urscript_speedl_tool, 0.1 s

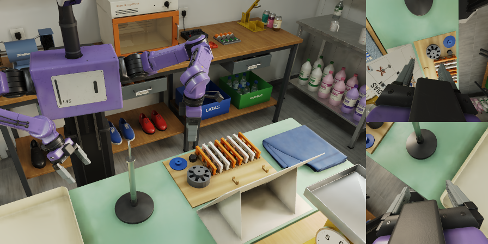R -361 876 848, 53 83 -17, -32 1 -95, 94. L 53 697 879, 0 100 0, -6 0 100, 62. Base. Camera 1006, 2 60 80, 100 -3 0

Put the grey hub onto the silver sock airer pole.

speedl(in_tool([0.000, 0.000, 0.000, 0.00, 0.00, 0.00]), a=5) # right
rq_move(0) # right
speedl(in_tool([-0.066, 0.033, 0.157, -0.01, 0.00, -1.88]), a=5) # left
rq_move(86) # left
set_base([0.000, 0.000, 0.00])
